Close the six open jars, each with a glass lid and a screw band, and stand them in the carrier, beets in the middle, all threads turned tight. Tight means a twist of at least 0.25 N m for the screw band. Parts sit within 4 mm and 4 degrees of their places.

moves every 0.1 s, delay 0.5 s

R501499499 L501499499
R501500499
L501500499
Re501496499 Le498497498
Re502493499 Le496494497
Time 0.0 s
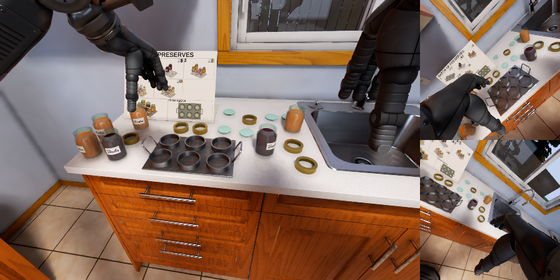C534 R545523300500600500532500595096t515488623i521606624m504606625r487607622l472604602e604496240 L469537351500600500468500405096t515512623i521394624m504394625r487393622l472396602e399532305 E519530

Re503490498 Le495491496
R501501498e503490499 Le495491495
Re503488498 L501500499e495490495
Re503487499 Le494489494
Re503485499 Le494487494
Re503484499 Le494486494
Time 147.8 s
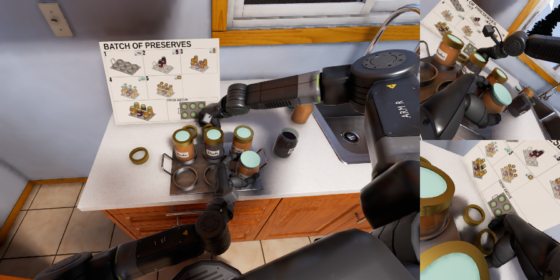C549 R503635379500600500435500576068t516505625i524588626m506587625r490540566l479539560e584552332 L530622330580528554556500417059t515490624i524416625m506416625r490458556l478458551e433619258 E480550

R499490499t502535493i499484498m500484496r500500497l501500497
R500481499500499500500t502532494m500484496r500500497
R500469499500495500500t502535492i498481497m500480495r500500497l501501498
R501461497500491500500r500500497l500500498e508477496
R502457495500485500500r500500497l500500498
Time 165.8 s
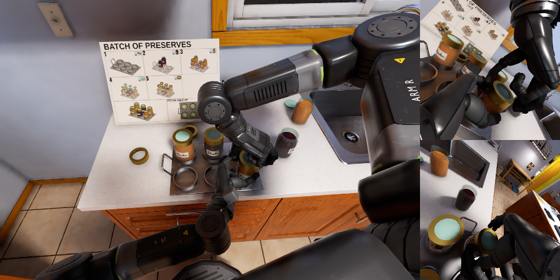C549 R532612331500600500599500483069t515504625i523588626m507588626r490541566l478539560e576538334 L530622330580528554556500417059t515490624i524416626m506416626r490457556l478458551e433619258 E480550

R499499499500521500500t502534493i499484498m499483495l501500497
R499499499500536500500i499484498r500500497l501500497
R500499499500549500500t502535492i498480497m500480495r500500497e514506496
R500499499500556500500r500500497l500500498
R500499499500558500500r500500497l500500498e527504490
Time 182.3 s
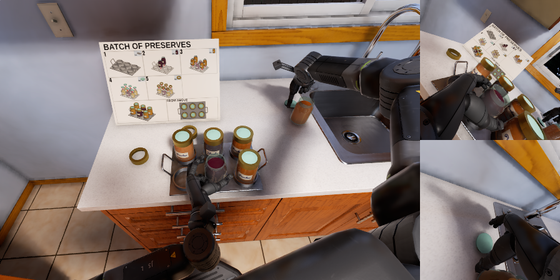C549 R591629421500600500547500588096t515491624i523602625m506602625r490541565l479539559e594552327 L506622329557521579581500441085t515504624i524403625m507403625r490460566l478461559e429624246 E480550

hold
R499504498t500506500i500494500m500495500 L500499498t500493500i500506500m500506500
R499510498500500499500t500511500i500488500m500489500 Lt500488500i500512500m500512500
R499513498t500512500i500488500m500488500 Lt500487500i500512500m500512500
R499510498t500511500i500489500m500488500 Lt500488500i500512500m500512500
Rt500512500i500488500m500488500 Lt500494500m500508500
Rt500513500i500488500m500488500 Lt501488500i499505500m499504500r500500499l501500499
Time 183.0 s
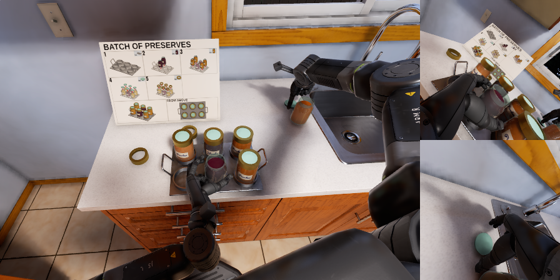C549 R592631422499600500549500587096t515491624i523602625m506602625r490541565l479539559e593553327 L506622329557521579581500441085t515504624i524403625m507403625r490460566l478461559e429624246 E480550

R499499498t500511500i500489500m500488500 Lt502474497i499510499m499510498r500500497l501500497
Rt500509500i500499500m500495500 Lt503463493i499515498m499515496
Rt500504499i500498499m500498499 L499500499t503465493r500500497
R499498499t501518497i499491498m500492497r500500498l500501498 Lt503463492i499518498m500518496r500500497l501499497
R499492499t502530493i499484497m500486496r500500497l501500497
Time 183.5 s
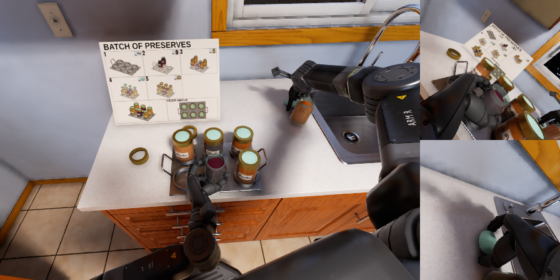C549 R592636422500600500549500587058t515510625i523582626m506584625r490541565l479539559e592556328 L506622328557521579581500442061t515492624i524416625m507416625r490460566l478461559e429624246 E480550

R497483498t502534492i499483497m500484496l501500497 Lt502463492r500500497
R488476494t502535491i498481497m500482496r499500497l501501497 Lm499517496r500500497l500500498
R476474489m500482495r499500497l500500498
R462474483t503535491l500500498
R453475479r500501497l500500498 Lr500499498l500499499
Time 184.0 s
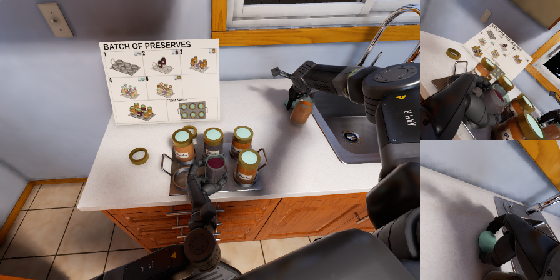C549 R592636421500600500549500587049t515514624i524578625m506579625r490541564l479539558e592555328 L507622328557520579581500441058t515490625i524417625m507416625r490460561l479461555e429624246 E480550

R448476477
R447478476
R449480474r500501498l500501498 Lr499499499l500499499
R450481471e495488502
R453482466e496487501
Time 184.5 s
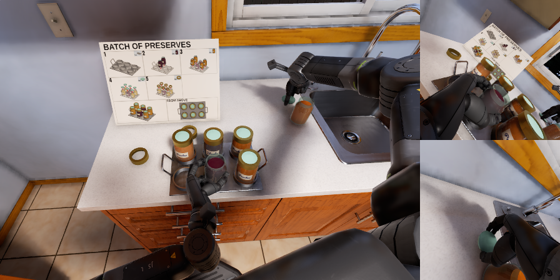C549 R581625417500600500549499587048t515514624i524577625m506578625r490541560l479539554e596548326 L506622328557520579581500441058t515490625i524417625m506416625r490460558l479460553e429624246 E480550

R455483462r500501499l500501499e495486501 Lr500498499
R459485458e497489500
R462484456e495489501
R465485453
R467487451
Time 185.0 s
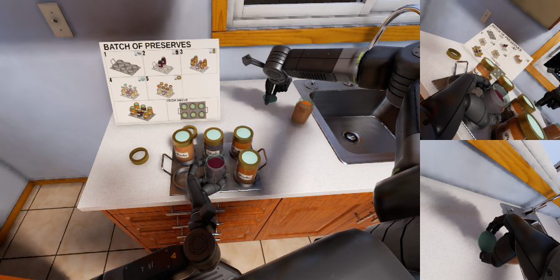C549 R557616404500600501550499587048t515514624i524577625m506578625r490542557l478541552e595542326 L506623328557521579581500442058t515490625i524417625m506416625r490459556l478459551e429624246 E480550

R468488449
R469488449e490491504
R470488449e484490506
R470488448e479488507
R470490448e475486508
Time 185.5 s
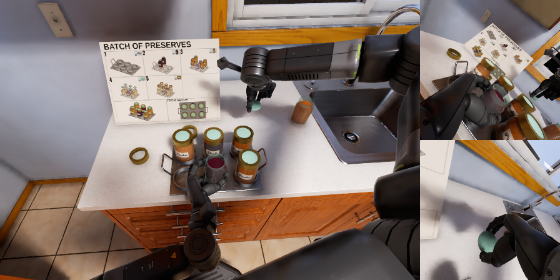C549 R538608383500600501550499587048t515514624i524577625m506578625r490543556l478541551e593536327 L507622328557520579581500441058t515490625i524417625m506416625r490457556l478459551e429624246 E480550

R470490448e470485508
R470491448t504535490m499483495e465488509
R470496448e460493510
R473503454e459498510
R478510462
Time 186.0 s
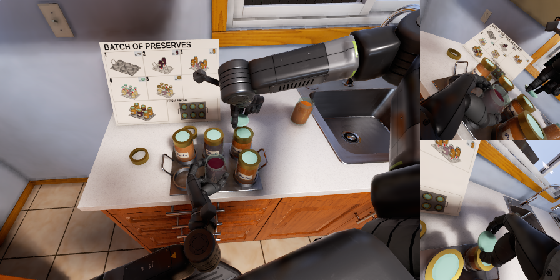C549 R524603358500600501549499587048t515514624i524577625m506578625r490543556l478541551e584532330 L507622329557520579581500441058t515490625i524417625m506416625r490457556l478459551e429624246 E480550

R485514476
R493514488
R498509496t502533491
hold
Rt502532492m501484496
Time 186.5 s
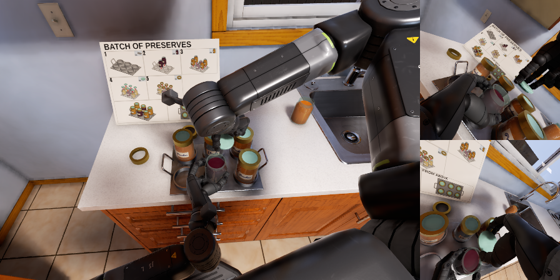C549 R510601334500600501549499587048t516515624i524577626m505578625r490543556l478541551e566528334 L507622329557520579581500441058t515490625i524417625m506416625r490457556l478459551e430624246 E480550

R499499500
hold
hold
Rt501532492i498483496
R499499500
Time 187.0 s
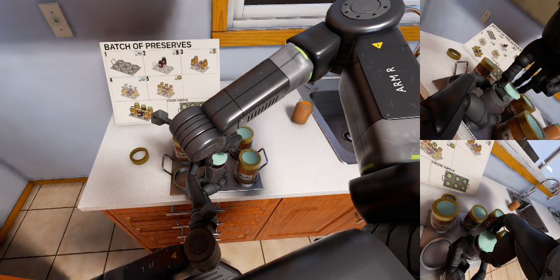C549 R508606330500600500549500587048t516515624i524577626m505578625r490543556l478541551e562531335 L507622329557521579581500442058t515490625i524417625m506416625r490457556l478459551e429624246 E480550

Rt501531493 Lt501463492
R499500500
Rt501532492
hold
hold
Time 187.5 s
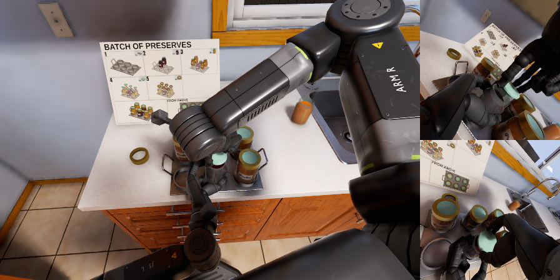C549 R508606330500600500549500587048t516515624i524577625m506578625r490543556l478541551e562531336 L507622329557521579581500441058t515490625i524417625m506416625r490457556l478459551e430624246 E480550

Rt503534492i498483497
hold
hold
hold
hold
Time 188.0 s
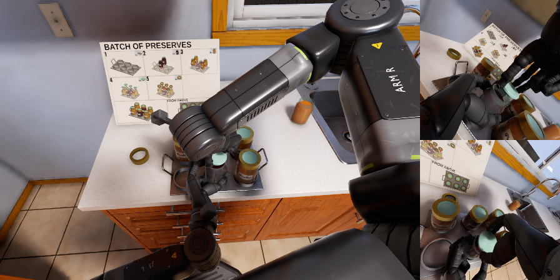C549 R508606330500600500549500587048t515514624i524577625m506578625r490543556l478541551e562531336 L507622329557520579581500441058t515490625i524417625m506416625r490457556l478459551e430624246 E480550

R499502500
R499505500
R499508500
R500509499
R500508499
R500507499
R499504500
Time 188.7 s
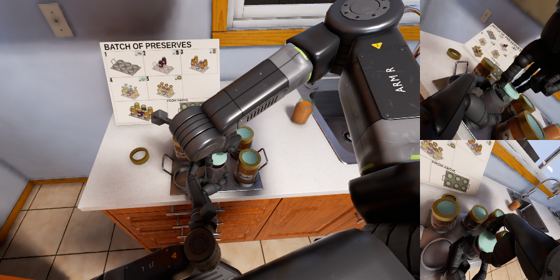C549 R507607330500600500549500587048t515514624i524577625m506578625r490543556l478541551e562532336 L507622329557520579581500441058t515490625i524417625m506416625r490457556l478459551e430624246 E480550

R499503499
Rt503532492
hold
L500499499
R500500499t502534491
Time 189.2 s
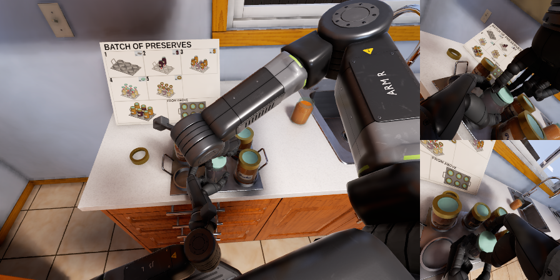C549 R508611330500600500549500587048t515514624i524577625m506578625r490543556l478541551e561534336 L507622329557520579581500441058t515490625i524417625m506416625r490457556l478459551e430624246 E480550

hold
Rt501518497i499491498m500492498
R500499499t500499500i500499500m500499500
Ri500501500m500501500
Rt500499500i500502500m500502500
R500495499t500499500i500502500m500502500
R499487499t500498500i500503500m500503500
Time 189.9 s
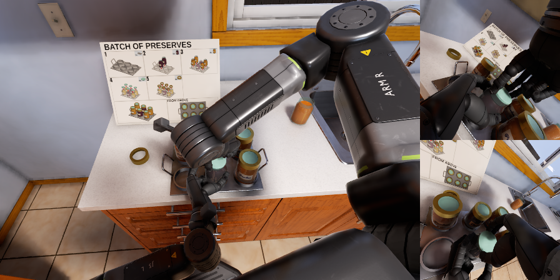C549 R507612330500600500549500587048t516514624i524577625m506578625r490543556l478541551e561535336 L507622329557521579581500442058t515490625i524417625m506416625r490457556l478459551e430624246 E480550

R497481504500498501500t500493500i500508500m500507500r500499502l500500502
R493480513500494500500t500489500i500512500m500512500r500497504l500499503e508485496
R489483523500489500500t500486500i500515500m500516500r500498506l501498506e509486495
R484487530500484500500t500488500i500511500m500514500r500499503
R482490534500481500500i500508500m500508500r500500502l500500503
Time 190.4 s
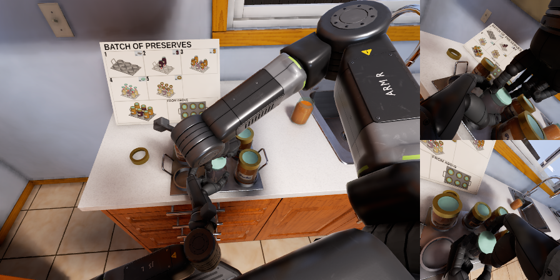C549 R508610330500600500549500587055t516511624i524580625m506581626r490543556l478541551e561534336 L507622329557521579581500441058t515490625i524417625m506416625r490457556l478459551e430624246 E480550

R481492536501480500500r500500502l500500502
R482494536501480500500
R481495536501480501500r500500502l500500502e507498498
R481496536500479501500r500500502e506501499
R481498536500479501500r500500502l501500501e504504500
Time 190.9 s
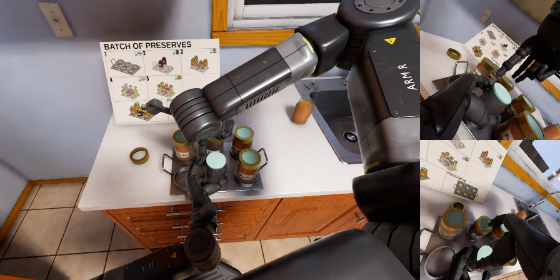C549 R502602342500600499531500595090t515494624i524598626m506600626r490540562l478540557e566529334 L507622329557521579581500441058t515490625i524416625m506416625r490457556l478459551e430624246 E480550

R482504535500480500500r500500502e502509502
R482510535501480500500e498511503
R483517531501480501500e497515504
R485524528501479501500e498517504
R488531522500479501500
